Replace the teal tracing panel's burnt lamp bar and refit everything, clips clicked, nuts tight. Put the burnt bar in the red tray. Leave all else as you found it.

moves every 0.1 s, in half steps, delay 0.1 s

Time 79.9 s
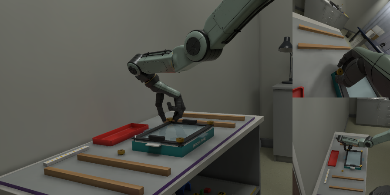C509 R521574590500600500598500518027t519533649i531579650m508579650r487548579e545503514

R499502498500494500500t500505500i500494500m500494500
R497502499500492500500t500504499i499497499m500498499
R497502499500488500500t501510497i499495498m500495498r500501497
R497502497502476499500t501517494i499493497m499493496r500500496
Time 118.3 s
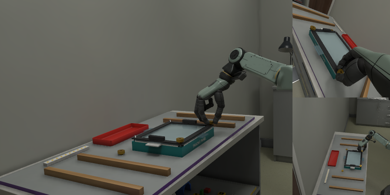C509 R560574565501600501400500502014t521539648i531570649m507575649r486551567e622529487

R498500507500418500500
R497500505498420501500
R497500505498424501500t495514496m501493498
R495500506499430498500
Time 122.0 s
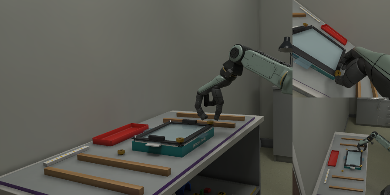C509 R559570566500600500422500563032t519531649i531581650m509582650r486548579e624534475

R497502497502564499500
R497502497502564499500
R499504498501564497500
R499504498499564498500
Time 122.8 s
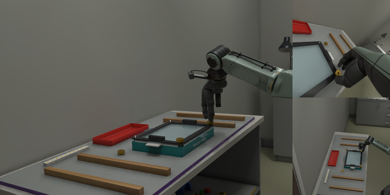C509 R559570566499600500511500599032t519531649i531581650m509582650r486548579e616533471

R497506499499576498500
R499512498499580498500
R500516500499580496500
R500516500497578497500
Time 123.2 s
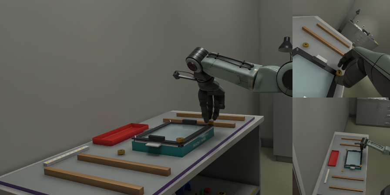C509 R559572566498600501564500577032t519531649i531581650m509582650r486548579e604527479

R499510498497560499500
R501504497499528498500
hold
hold
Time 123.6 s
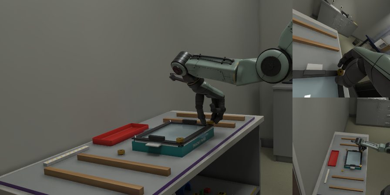C509 R559574566500600501590500543032t519531649i531581650m509582650r486548579e595519487

hold
hold
R499502498500498500500t500502500i500499500m499498500
R499500498500496500500t500506500i500496500m499495500
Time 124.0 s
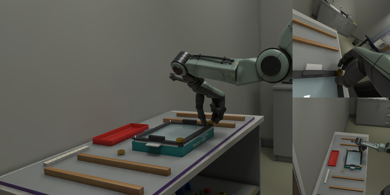C509 R559574566500600501590499544032t519531649i531581650m509582650r486548579e595519487

R499500496500496500500m500495500
R499502496500494500500t500505500i500496500m500495500
R499502498500490500500t500505500i500496500m500495500
R501502497500480500500t500500499i500496500m500499500
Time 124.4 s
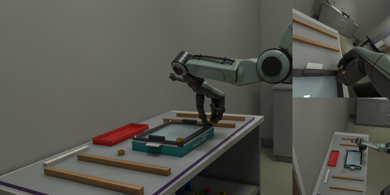C509 R559574566500600500588500547022t520536649i531577650m508577650r486548579e595520487

R501502497500454500500t500501499i499500500m500499499
R499502496500430500500t500508497i499499499m500496498r500500499
R501500496500420500500t501515496i499496498m500493497r500500496
R501500497503420501500t501518495i499493498m500491497
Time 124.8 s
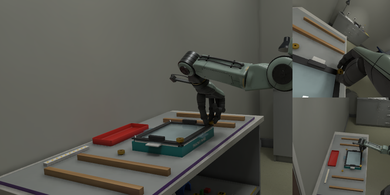C509 R559574566500600500568500573019t520537648i530575649m508576650r486548579e603526480

R499500498503422501500r500500496
R500500500501424502500r500500497
R500500500501428502500m500491496r500500497
R500500500503434501500r500501497
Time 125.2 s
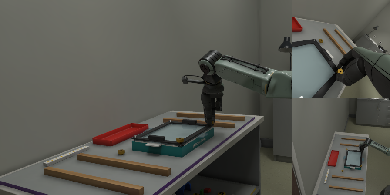C509 R559574566500600500515500599016t520539648i530573649m508575650r487548574e615533471

R500500500503436501500r500501497
R500500500501438502500
R500500500500440500500t500516495r500501497
R500500500500440500500
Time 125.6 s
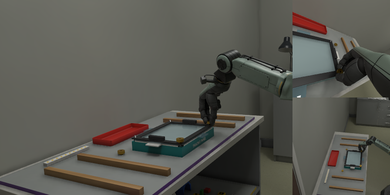C509 R559574565500600501466500594016t520539648i530573649m508574650r486549571e623535469

R500500500499440503500
R500500500499440503500r500502499
R500500500500438500500
R498500501500434500500
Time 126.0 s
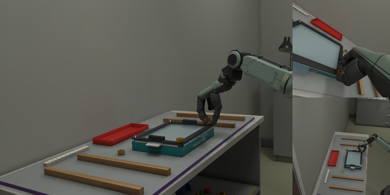C509 R559574565500600501427500569016t521539648i530573649m508574649r486551568e625535472

R498500501498432501500
R500500500498430501500
R498500501498426501500
R498500501497422499500
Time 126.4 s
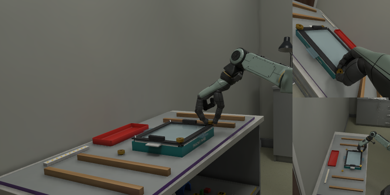C509 R559574566500600502403500524016t521539648i530573649m508574649r486552568e623531483

R498500501497420499500
R498500501497420499500
R498500501497422499500t498516495m499493497
R497500499497424499500
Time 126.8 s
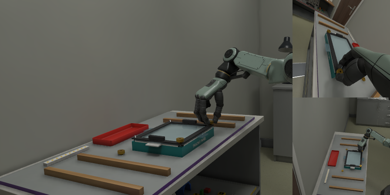C509 R559574566500600502406501465016t521539648i530573649m508574649r486552568e618521499

R497500499497430499500
R497500499497438499500
R499500496499446498500
R499500496499452498500t496515495
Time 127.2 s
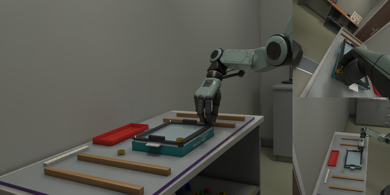C509 R560574566499600501437500422015t522540648i530574649m507574649r486552568e609507513

R499498496499458498500
R498498494499476498500
hold
hold
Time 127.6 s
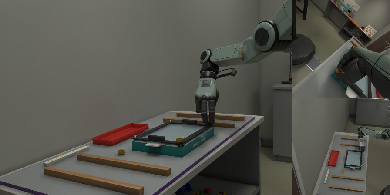C509 R559574566499600501462500407015t521540648i530574649m507574649r486552568e603498519

R500500494500500500500
hold
hold
hold
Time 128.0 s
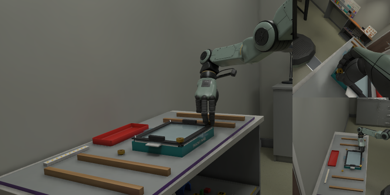C509 R559574566499600501462500407015t521540648i530574649m507574649r486552568e603498519

R500498494499502498500t497510497i499495498m500494498
R498498494t499503499i500498499m500498499
R498498494499504498500t500499500i500501500m500501500
R498498494499510498500
R501498496499520498500i499501500m500501500
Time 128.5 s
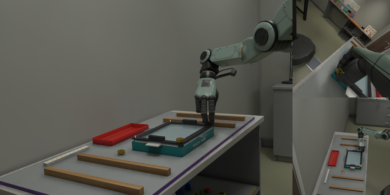C509 R559574567499600501461500408017t521539648i531575649m507575649r486552568e603498519

R501494496499532498500t500499500m500501500
R502492493500544500500t500497500i500502500m500503500
R502490493500552500500t500495500i500503500m500504500
R502492493498558501500t500497500
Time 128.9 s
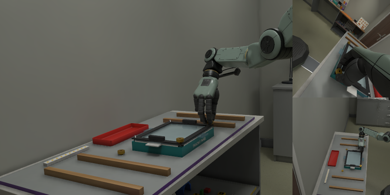C509 R559573567500600501441501419021t521537648i530578649m507577649r486552568e608506514

R501490496499564503500t500497500m500502500r500498504
R501490496500568500500t499498500m500502500r500497507
R501494496500572500500r500497508
R501500496500578500500t499498500r500499506
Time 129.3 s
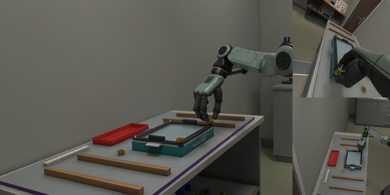C509 R559570566500600500410500455028t520533648i531581650m508580649r487550572e616518503

R501502496500580500500m501500500r500500505
R498502494501580502500r500500503
R498504494501576502500i500501500
R501504496502572499500
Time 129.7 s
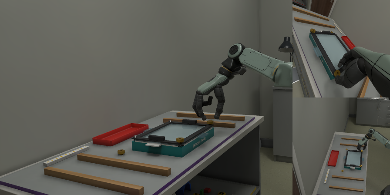C509 R559570566500600500401500514030t520531648i531581650m508581649r487549579e622529487

R499502496502570499500
R499502496500568500500
R499504496500564500500
R497504499501564497500
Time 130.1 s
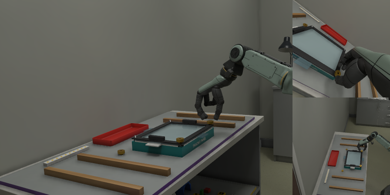C509 R559570566499600500422500563031t520531648i531581650m509581649r487549579e624534475

R497504499501564497500
R497502497502564499500
R499502496501564497500
R499504496499564498500
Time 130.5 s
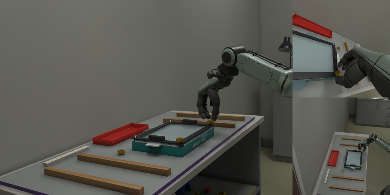C509 R559570566499600500461499592031t520531648i531581650m509581649r487549579e623535470

R497504499499566498500
R497502499499570498500
R497504499499572498500
R499504498499574498500
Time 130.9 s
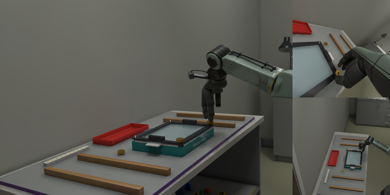C509 R559570566499600500511500599031t520531648i531582650m509581649r487549579e616533471

R499506498499578498500
R497512499499580496500
R500516500499580496500
R500516500499578498500
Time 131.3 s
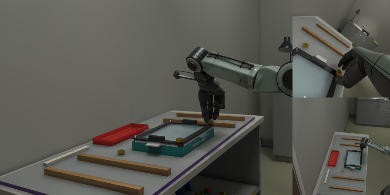C509 R559572566499600501564500577031t520531648i531582650m509581649r487549579e604527479

R499512498499560498500
R501504496497528497500
R501500496497506499500
hold
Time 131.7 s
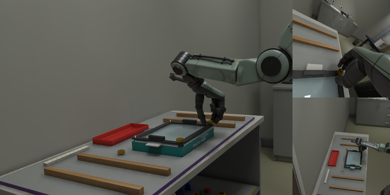C509 R559574566500600501590500543031t520531648i531582650m509581649r487549579e595519487

R501500497
Rt500502500i500498500m500497500
R499502498500498500500t500505500i500494500m500496500
R499500498500496500500t500509500m500496500
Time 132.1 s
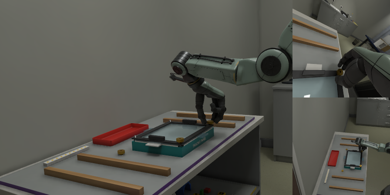C509 R559574566500600500590500544030t520531648i531581650m509580649r487549579e595519487

R499500498500494500500t500503500i500496500m500496500
R499500498500492500500t500502500i500496500m500495500
R499502498500486500500i500499500m500499500
R499502496500468500500t501508498i500497499m499497498r500500498
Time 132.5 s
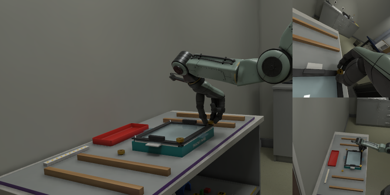C509 R559574566500600500588500547020t520536648i531575650m509576650r487549579e596520487

R499502496500442500500t501515496i499495498m499494497r500500496
R501502496502424499500t501515495i499494498m499493497
R503500495502418499500t500515496i499494498m500492497r500500497
R503500497502420499500r500500497
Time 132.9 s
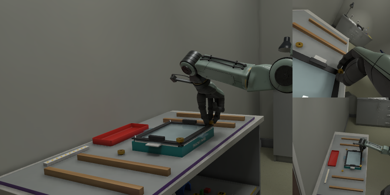C509 R558574566500600500563500578016t521540648i530573649m508576649r487549576e604527479

R504500499501422502500r500500497
R504500499501426502500r500501497
R504500499503432501500t499514495r500501497
R502502499503434501500
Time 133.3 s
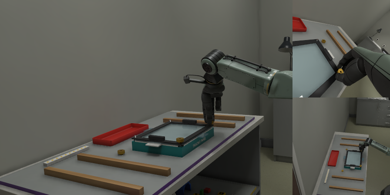C509 R558574566501600500508500600015t521540648i530573649m508575649r487549572e617534471

R502500499501436502500t498514495r500501497
R503500501501438502500
R503500501501440502500
R503500501500440500500r500501499
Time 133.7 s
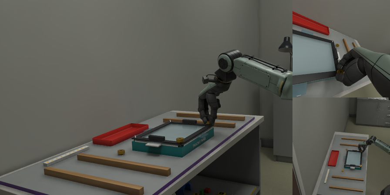C509 R559574565500600500460500592015t521539648i530572649m508575649r486550569e623535469

R503500501500440500500
R503500501499438503500
R501500502499436503500
R501500502500434500500
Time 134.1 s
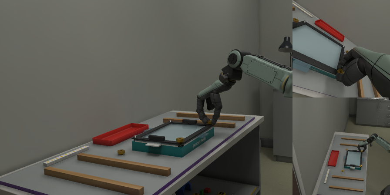C509 R559574565500600501423500564015t521539648i530572649m508575649r486551568e625534473

R501500504500432500500
R501500504498428501500
R501500504498424501500t497515496
R499500504498420501500
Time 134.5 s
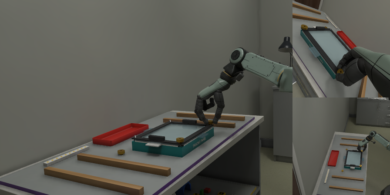C509 R559574565500600501401500517015t521539648i530572649m508575649r486551568e623530485

R499500504498418501500
R499500503499418498500
R497500503499422498500
R497500503497428499500
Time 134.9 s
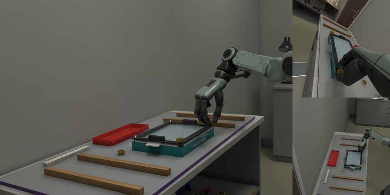C509 R560574566500600501410501457015t521539648i531573649m508575649r486551568e617520501

R496500501498434501500
R496500501500442500500t496514495
R496500499499450498500
R496500499499454498500
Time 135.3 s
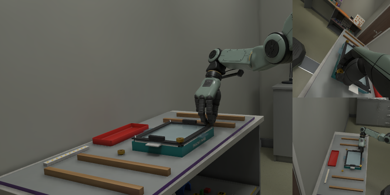C509 R560574566499600501442500418015t521540648i531573649m508575649r486551568e608506514

R497500497499470498500
R497498497500488500500
R497498497500498500500
hold
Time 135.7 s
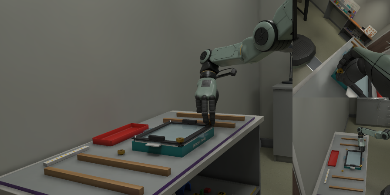C509 R560574566500600500463500407015t521540648i531573649m508576649r486551568e603497519

R500500494500500500500
hold
hold
hold
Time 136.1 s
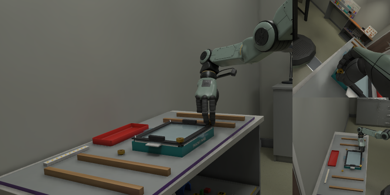C509 R560574566500600500463500407015t520540648i531573649m508576649r486551568e603498519

R500500494
hold
hold
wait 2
R497500497500502500500t498508498i500497500m500495499
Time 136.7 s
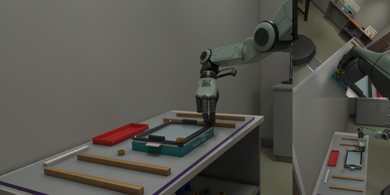C509 R560574566500600500463500407015t520540648i531573649m508576649r486551568e603498519

R495498497500504500500t500501500i500499500m500499500
R497498497500506500500t500499500i500501500m500501500
R497500497499510498500
R497498497499520498500t499499499i499501499m500501499
